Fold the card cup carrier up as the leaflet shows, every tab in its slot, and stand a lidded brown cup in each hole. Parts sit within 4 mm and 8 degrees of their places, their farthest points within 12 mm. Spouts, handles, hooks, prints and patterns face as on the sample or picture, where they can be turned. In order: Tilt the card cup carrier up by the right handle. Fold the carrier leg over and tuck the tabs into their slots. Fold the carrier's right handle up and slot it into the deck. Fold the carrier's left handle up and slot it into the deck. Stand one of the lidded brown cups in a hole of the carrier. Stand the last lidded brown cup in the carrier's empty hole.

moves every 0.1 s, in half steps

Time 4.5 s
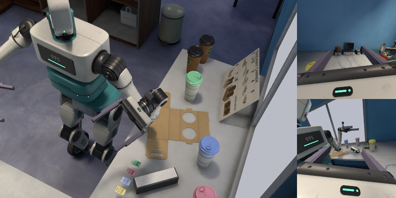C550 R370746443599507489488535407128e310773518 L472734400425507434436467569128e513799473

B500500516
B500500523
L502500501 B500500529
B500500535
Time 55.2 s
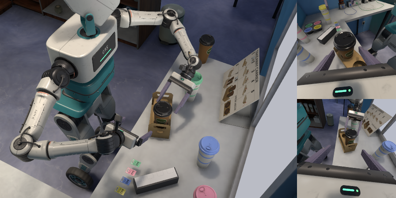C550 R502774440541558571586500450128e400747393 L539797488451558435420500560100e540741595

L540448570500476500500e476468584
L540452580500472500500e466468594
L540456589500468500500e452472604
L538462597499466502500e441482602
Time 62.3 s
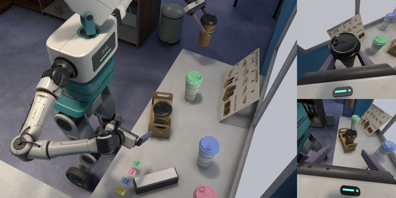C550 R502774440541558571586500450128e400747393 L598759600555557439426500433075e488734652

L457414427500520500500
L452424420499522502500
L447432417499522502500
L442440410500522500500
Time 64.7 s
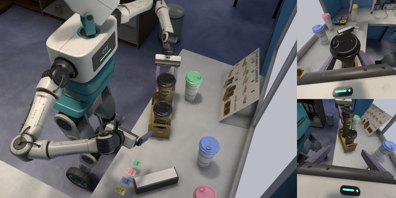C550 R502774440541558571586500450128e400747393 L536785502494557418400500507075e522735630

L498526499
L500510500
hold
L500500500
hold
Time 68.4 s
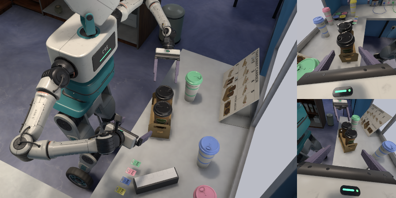C550 R502774440541558571586500450128e400747393 L537790525494557418400500507100e505735644

L504478529
L501488517
hold
hold
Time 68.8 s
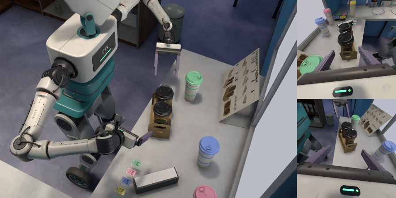C550 R502774440541558571586500450128e400747393 L538787529494557418400500507100e501734646

hold
hold
hold
hold
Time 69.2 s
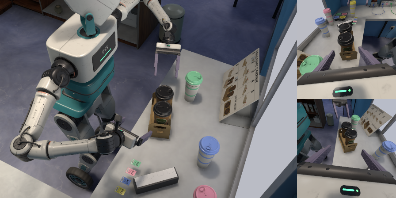C550 R502774440541558571586500450128e400747393 L538787529494557418400500507100e501734646

hold
hold
hold
hold
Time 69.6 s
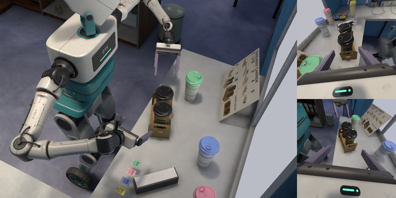C550 R502774440541558571586500450128e400747393 L538787529494557418400500507100e501734646

done
